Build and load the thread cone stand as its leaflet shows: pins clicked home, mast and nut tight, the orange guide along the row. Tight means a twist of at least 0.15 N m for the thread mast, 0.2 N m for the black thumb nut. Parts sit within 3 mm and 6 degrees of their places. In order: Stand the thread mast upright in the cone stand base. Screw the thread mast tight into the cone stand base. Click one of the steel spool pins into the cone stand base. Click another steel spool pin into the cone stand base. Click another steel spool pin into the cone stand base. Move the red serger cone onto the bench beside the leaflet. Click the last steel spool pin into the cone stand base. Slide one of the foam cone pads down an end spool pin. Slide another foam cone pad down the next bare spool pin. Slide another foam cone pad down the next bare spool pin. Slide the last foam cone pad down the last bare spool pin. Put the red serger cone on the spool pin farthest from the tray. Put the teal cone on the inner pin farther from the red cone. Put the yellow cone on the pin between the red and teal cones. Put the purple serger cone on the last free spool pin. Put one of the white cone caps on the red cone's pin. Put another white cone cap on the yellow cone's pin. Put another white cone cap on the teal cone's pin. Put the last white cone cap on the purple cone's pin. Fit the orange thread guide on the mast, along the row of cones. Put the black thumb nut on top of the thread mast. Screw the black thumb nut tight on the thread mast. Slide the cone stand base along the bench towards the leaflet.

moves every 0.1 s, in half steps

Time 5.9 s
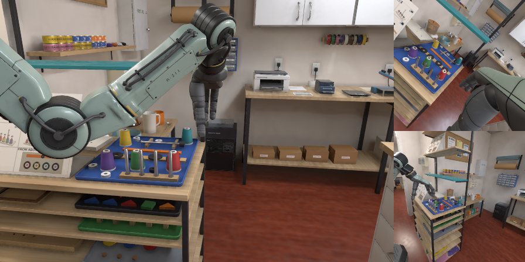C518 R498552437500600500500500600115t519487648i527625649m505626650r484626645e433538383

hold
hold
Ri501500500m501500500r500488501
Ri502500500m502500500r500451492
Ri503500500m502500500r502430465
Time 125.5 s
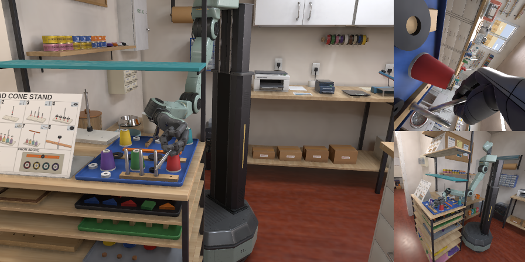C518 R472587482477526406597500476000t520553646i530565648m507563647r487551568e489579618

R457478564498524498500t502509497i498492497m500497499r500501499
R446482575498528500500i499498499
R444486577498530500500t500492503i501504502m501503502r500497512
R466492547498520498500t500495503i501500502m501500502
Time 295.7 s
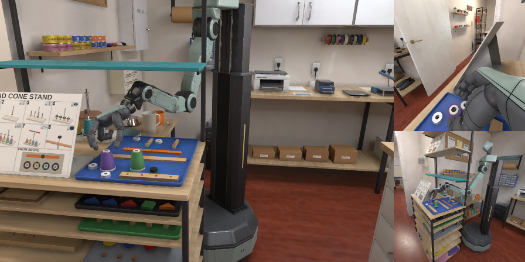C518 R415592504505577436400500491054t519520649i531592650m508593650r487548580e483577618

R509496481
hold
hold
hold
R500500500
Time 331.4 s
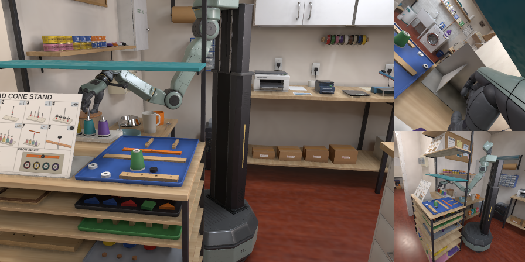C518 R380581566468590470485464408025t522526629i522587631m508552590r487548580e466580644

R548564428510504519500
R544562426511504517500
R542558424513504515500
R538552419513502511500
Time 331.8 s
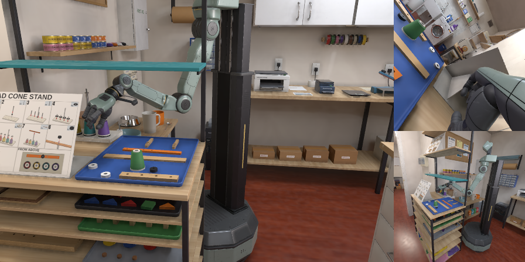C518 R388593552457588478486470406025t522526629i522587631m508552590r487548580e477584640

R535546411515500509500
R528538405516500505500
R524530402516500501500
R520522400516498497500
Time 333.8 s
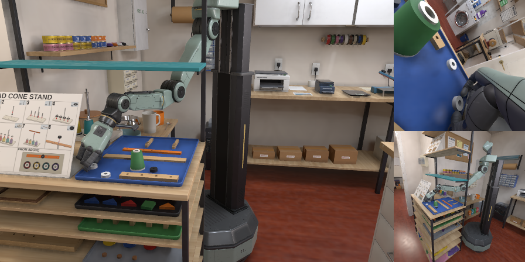C518 R399614503458591504489500401025t522526629i522586630m508553590r487548580e469561603

Ri500501500
hold
Rt500503500i500497500
Rt500505500i500496501
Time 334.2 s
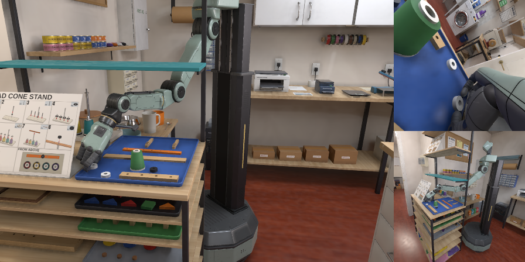C518 R399614503458591504489499401023t522527629i522585630m508553590r487548580e469561603

Ri500496501
Rt500503500i500495500
Rt500502500i501495500
Rt500502500i501495500
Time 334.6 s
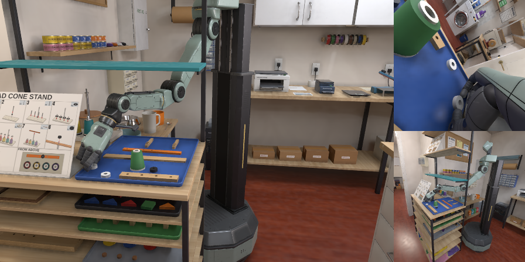C518 R399614502458591504489499401016t522531629i523580630m508553590r487548580e469561603

Rt500502500i501496501
Rt500499500i500499500
Rt500501499i500498499m500500498r500500498
Rt501504498i501496498m500499496r500500496
Rt501506498i501495498
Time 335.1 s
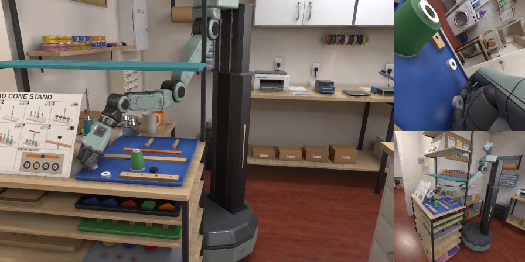C518 R399614502458591504489499401014t523533628i524578629m508552587r487548577e469561603

Rt501506498i501494498m500500496r500500496
Rt500505499m500500496r500500497
Rt500505499i501494499m500500496r500500497
Rm500500496r500501497
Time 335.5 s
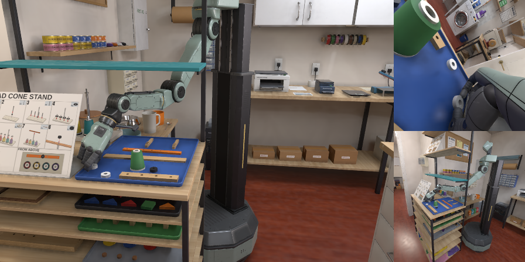C518 R399614503458591504489499401013t523534628i523578630m508552582r487548573e469561603

R500496502m500500496r500501497
R500478502
R495462512496498500500t500504498m500500497r500501497
R487462535490496501500t499502499i500496499m500501498
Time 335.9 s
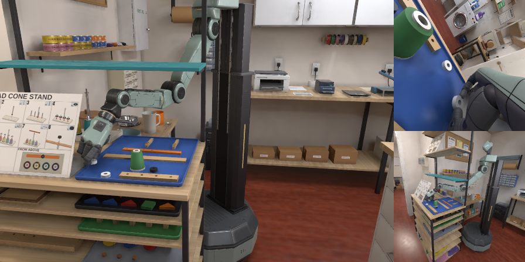C518 R398609505458591502490497401013t523534628i524578630m508552578r487550569e469562604

R479470564484496501500t500502499r500501498
R471474587480494502500t500503499i501495498m500502499r500502499
R464478599480494502500t500504498i501494497m500501499
R464478601482496501500i501493497
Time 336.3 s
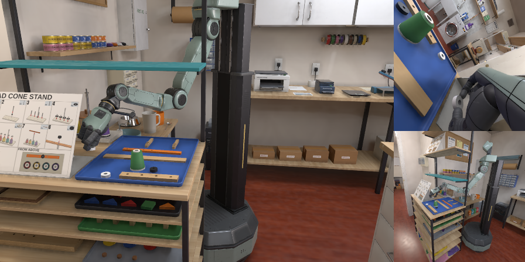C518 R392603523457589486494482402013t523534629i523578630m508554576r487552567e471574620

R466476601486498503500t500505498
R466474599490500503500
R464472599494502500500
R464470597
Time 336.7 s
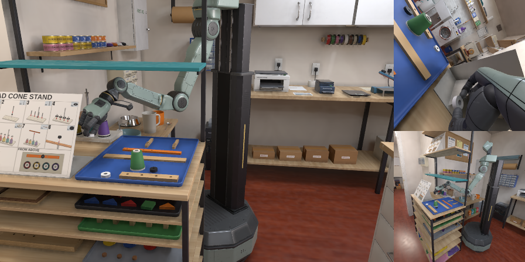C518 R384596545455587480495475403013t523534628i523578630m508554576r487552568e472580634

R464470595504504500500
R462470595508504499500
R463470593512504497500
R463470593516504497500
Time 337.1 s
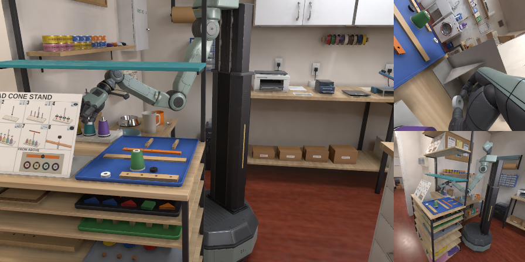C518 R377590563455588485493479402013t523534628i523578630m508554576r487552568e468581641

R463472593522504496500
R467476589526504496500
R474484574524504494500
R482500552518502497500
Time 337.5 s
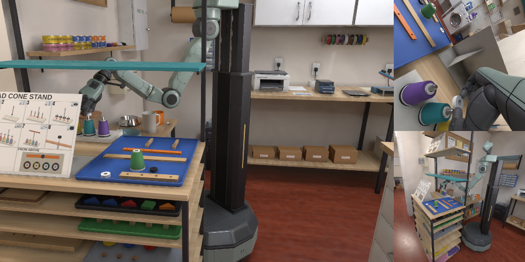C518 R370585584458591501490496401013t523534628i523578630m508554576r487552568e461577643

R490508527510502497500
R495506510t500503499i501494498
R498500502t500501499i501496498
Rm500500501r500499501
Rt499501499m500500502r500499502
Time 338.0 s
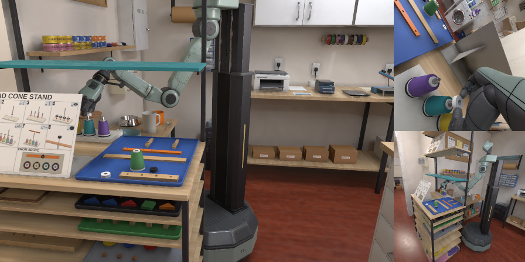C518 R369587587459591504489499401014t523533629i523578630m508554576r487552568e460577643

R500504500i500497499r500499502
R498514500m500499502r500499502
R498522502
R500522502
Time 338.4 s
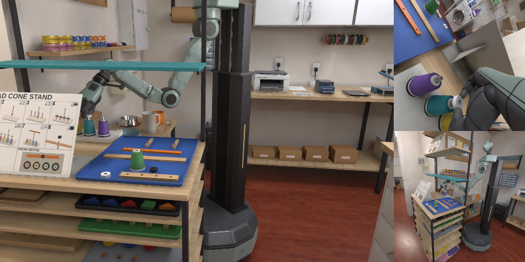C518 R369589587459591504489499401013t523533629i523578630m508553579r487550570e461577644

R500518500i501498499
Rt500501500i500499500
Rt500499500i500501500m500501499
hold
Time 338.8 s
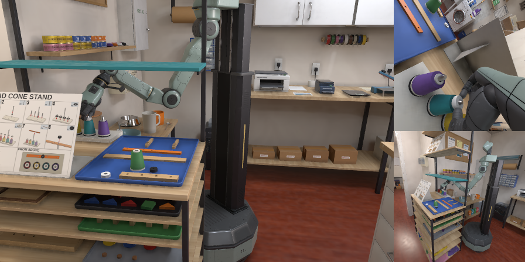C518 R369591587458591504489499401014t523533629i523579631m508553579r487550570e461578644

R500502500t500498500i500501500
Ri500501500
Rt500494501i499505499
Rt500494500i499506500m500499505r500499504
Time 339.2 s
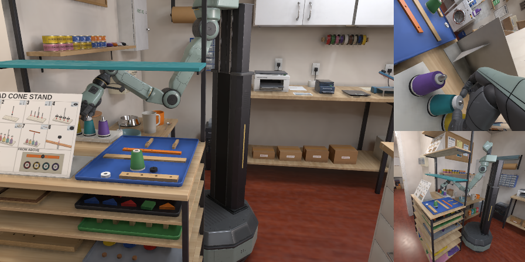C518 R369592587459591504489499401019t522530629i523581630m508554578r487550570e462578644

Rt500497500m500500507r500499506
Rm500500507r500499506
Rm500499506r500499505
Rm500499504
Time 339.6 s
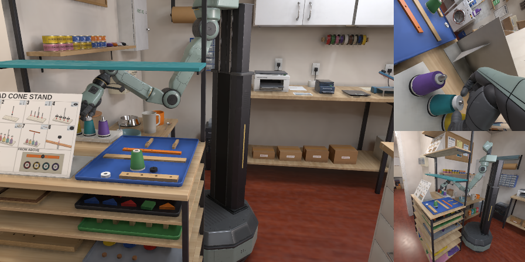C518 R369592587459591504489499401024t522527629i522586631m508553586r487549577e462578644

Rm500500503r500500502
hold
hold
R508482499498502500500t500499500i500501500
R522466498494504498500
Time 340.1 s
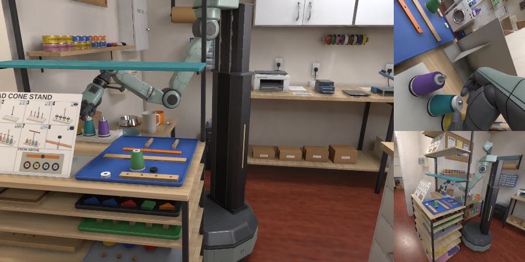C518 R370590587459591504488499401024t522526629i522586631m508553589r487549579e462578644

R550472494485508493500
R577486490477514488500
R587498481475516484500
R586504471474518482500
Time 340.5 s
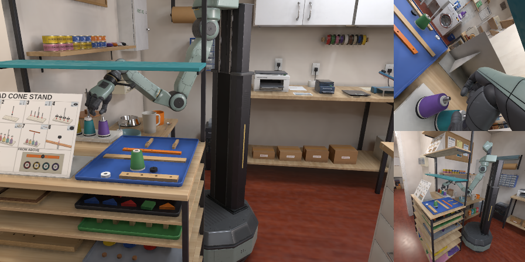C518 R385586584466594493478485403025t522526629i522587631m508553589r487549579e472583647

R581512457474518480500
R574516446476518478500
R565520433480520476500
R556524423482524477500
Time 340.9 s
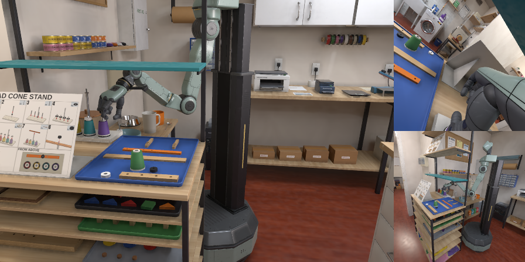C518 R402590571479596481461474412025t522526629i522587631m508553589r487549579e484588648

R547526416484526481500
R541526410487528485500
R532526405489530487500
R528526403489532487500
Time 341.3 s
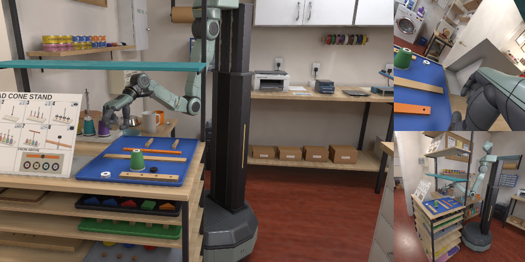C518 R411595551487596475439472426025t522526629i522587631m508553589r487549579e489588644

R524524400491530487500
R520522398495530486500
R514518397497528484500
R510514397497526484500
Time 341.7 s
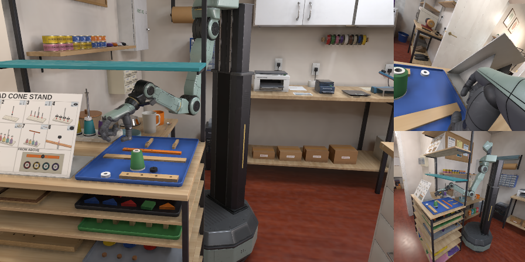C518 R416601529493596473421478443025t522526629i522587631m508553589r487549579e487584631

R504512395499526486500
R502512396501526486500
R502510404503524486500
R501508412503520486500
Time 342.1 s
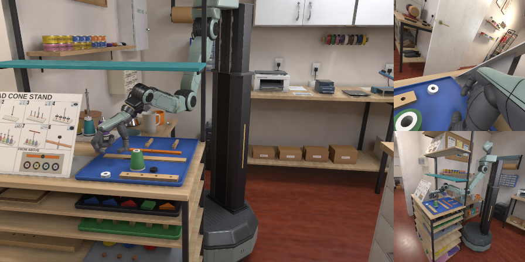C518 R418604506499597474409489460025t522526629i522587631m508553589r487549579e482573611

R500506422501518488500
R499504434501516492500
R499506440501514492500
R498510448501512492500
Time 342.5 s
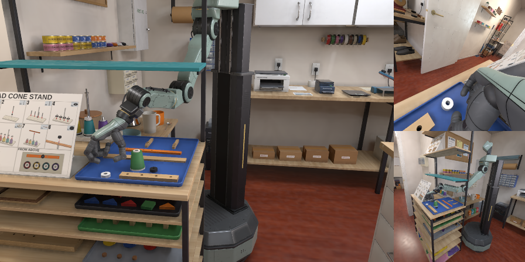C518 R418606490505597475404497472025t522526629i522587631m508553589r487549579e479559595

R497520466500508496500
R499524484500506498500
R500516496
hold
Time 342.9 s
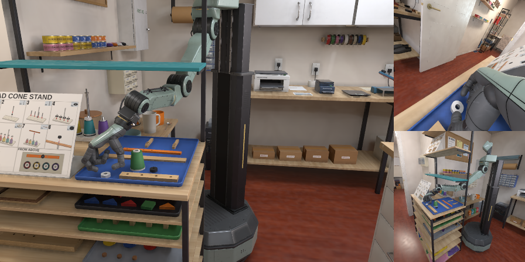C518 R418610485506597475403500477025t522526629i522587631m508553589r487549579e477552589

R498500502
hold
hold
R500512500
R500526500
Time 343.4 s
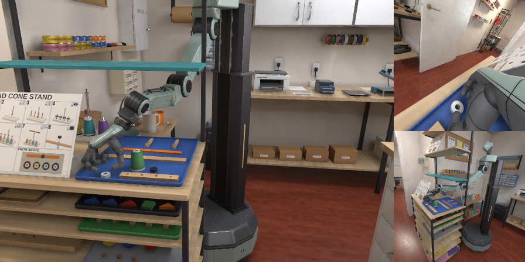C518 R418611485506597475403500477025t522526629i522587631m508553589r487549579e477552589

R498528500
R498522500
R500512500
R502508500
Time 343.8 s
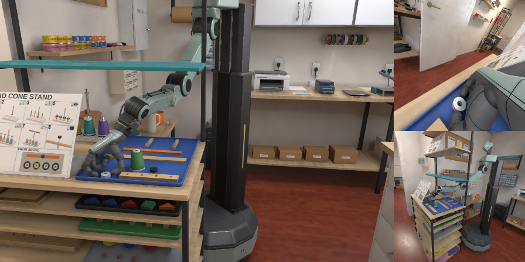C518 R418615485506597475403500476025t522526629i522587630m508553589r487549579e477552589

hold
Rt500502500i500498500
Rt500505500i500495500
hold
Ri501495500
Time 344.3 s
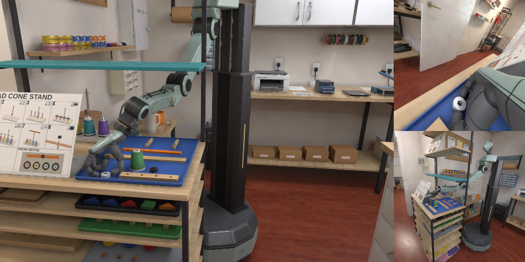C518 R418615485506597475403500476021t521528629i523583630m508553589r487549579e477552589

R500506500t501503500i501495500
Ri501495500
Rt501503500i500495500
Rt501500500i500499500
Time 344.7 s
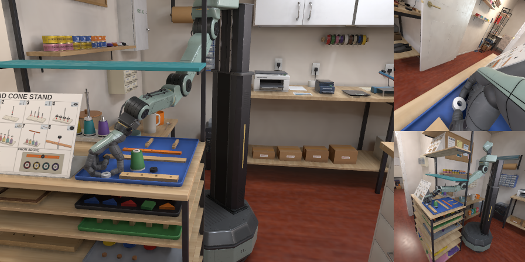C518 R418615485506597475403500476016t521530628i523578631m508553589r487549579e477552589

Rt501502500i500498499m500500499r500500499
Rt501504499i501496498m500499496r500500496
Rt501505498i501495497
Rt500506498i501492497m500500496r500500496
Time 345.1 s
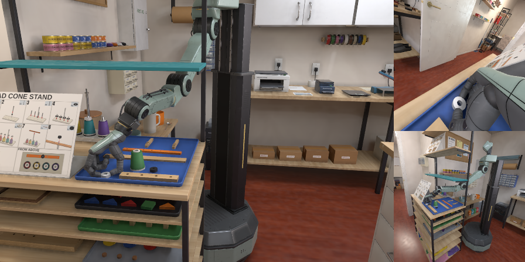C518 R418615485506597475403500476014t522532628i523578630m508552587r487549577e477552589

Rm500500496r500500497
Ri501492498m500500496r500500497
Rm500500496r500501497
R500502500
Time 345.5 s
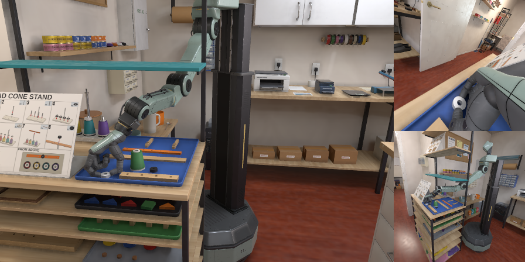C518 R418615485506597475403500476013t522533628i523578630m508552582r487549573e477552589

R500488500m500500496r500501497
R498472502
R495466518496500502500m500501497r500501497
R493472539492498505500
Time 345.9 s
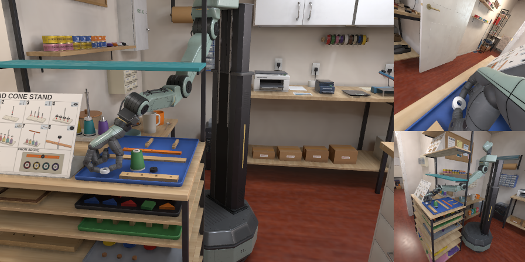C518 R417610486505596474403499477013t522533629i523578631m508553577r487550569e478555591

R488482555488498505500
R483488564487500507500
R482492572487500507500
R481490582487498507500
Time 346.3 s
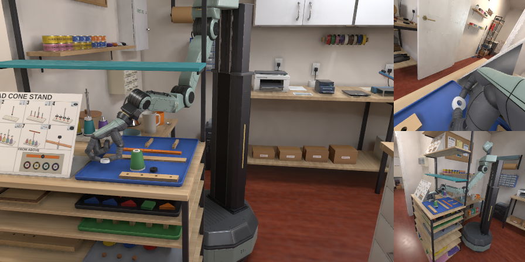C518 R414607498501594466403492476014t522533629i523578631m508553576r487551568e481570607

R478490594487498507500
R476488598488498505500
R474484598490498503500
R472482595494498500500
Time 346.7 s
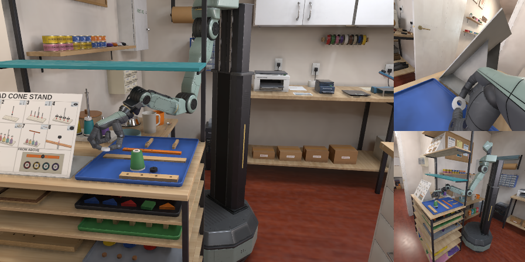C518 R409603520497590457404485476014t522533629i523578631m508553576r487551568e484581626

R472482595498498498500
R472480595502498496500
R472480595502498496500
R471474593502500498500
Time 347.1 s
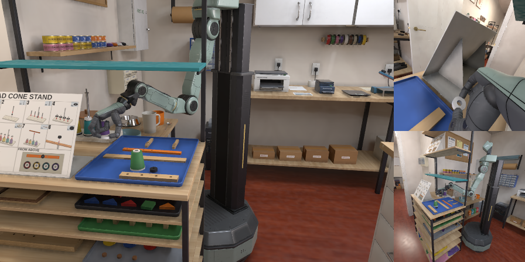C518 R403599541499590456404487475014t522533629i523578631m508553576r487551568e485585637

R475470590504504500500
R477464588506508504500
R477462588508508505500
R475464588510506501500
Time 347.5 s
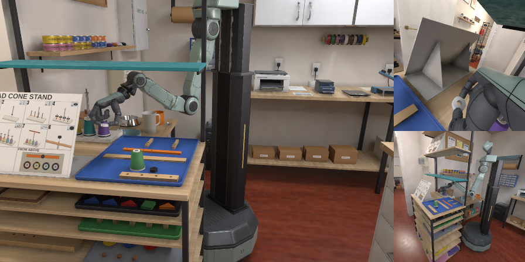C518 R398592559496591458404486478014t522533629i523578631m508553576r487551568e486587644

R471468587514504495500
R466474581519500488500
R466482571523496484500
R472496550517496487500
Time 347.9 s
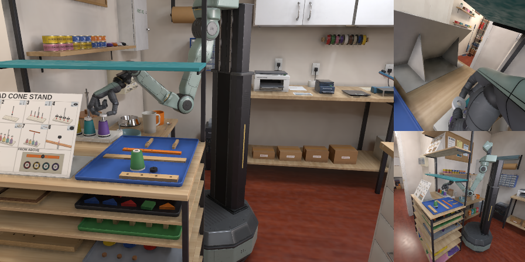C518 R391586580502596470403495477014t522533629i523578631m508553576r487551568e477585644

R484508529511498491500
R495508512
hold
hold
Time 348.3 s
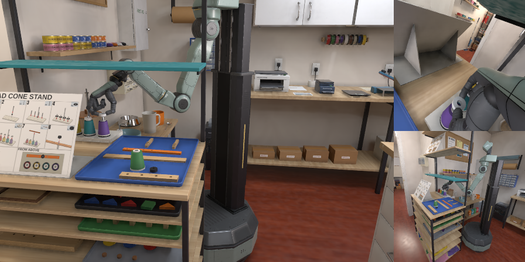C518 R389587584506597475403500476014t522533629i523578631m508553576r487551568e474584644

Rt498504498m500501499r499501499
R498502500
R498506500500498500500
R496512500500496500500
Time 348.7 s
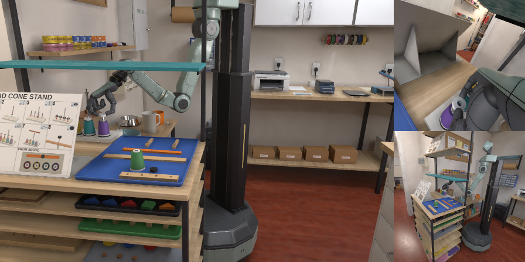C518 R389588584506597475403500476014t521533629i523578631m508554575r486552567e474584644

R496518502500494500500
R498520502500492500500
R500518500500492500500
R500514500500492500500t500503498i501494497
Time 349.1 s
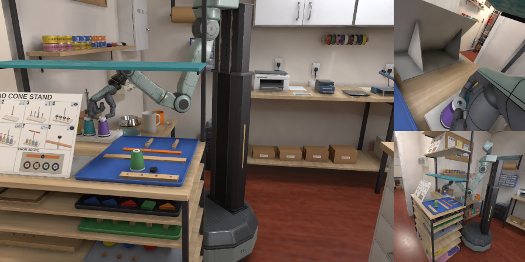C518 R388592584508597476405500470014t521533629i523578631m508554575r486552567e475584645

Rt500501499i500498499
R500502500500498500500t500499500i500501500
hold
Rt500499500
Rt500498500i500501500
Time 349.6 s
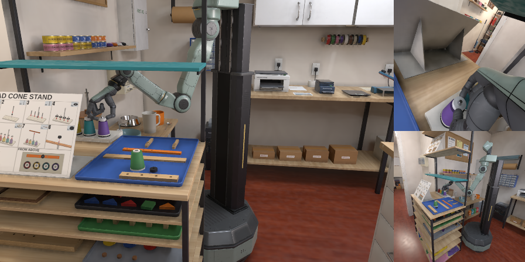C518 R388593584508597476405500468016t521532629i523580631m508554575r486552567e475584646

Rt500496501i500503500
Rt500492501i499508499m500499504r500499504
Rt501495500i499506500m500498508r501497507
Rt501499499m500498509r501497508
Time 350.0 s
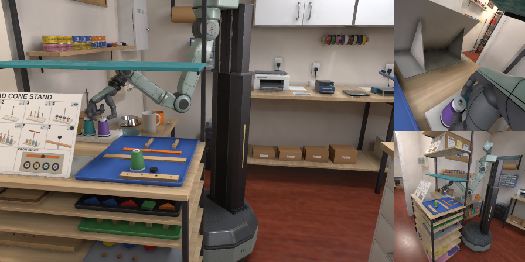C518 R388593584508597476405500468026t521525629i522586631m508552581r486549572e475584646

Rm500499508r500498507
Ri500499500m500500506r500500505
Rr500500504
hold
hold
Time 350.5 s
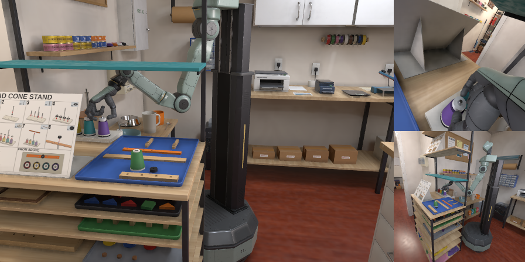C518 R388593584508597476405500468024t522526629i522586631m508552589r487548579e475584646

R500488500500508500500m500500501
R504478498500512500500t500502500i500498500
R525478492500498502500t501505500i501495500
R547486486502482504500i501495500
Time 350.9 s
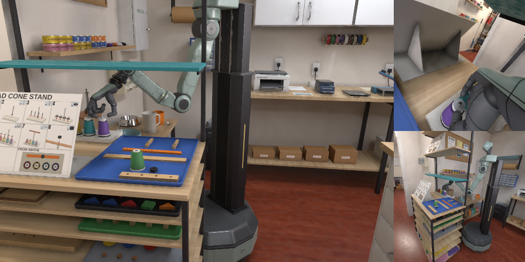C518 R391589583507597476404499471020t522528629i523584631m508552590r487548580e476584645

R561500485504470504500i500496500
R567512489506464504500t500502500i500498500
R569520488504464504500t500502500
R569526490504464504500t500499500i501498499m500500499
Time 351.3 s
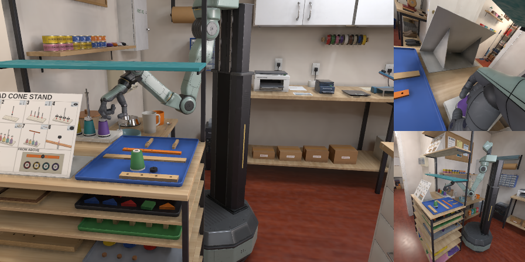C518 R405591581508598481415497448015t523532629i523580631m508552590r487548580e483587647

R569532490504464504500t500501499i501496498m500500497r500500498
R569536490504464504500t500501500i500501500m499500500r500500501
R567544491504464504500t500501500i499502501m500500501r500500501
R561546491504468502500r500500501
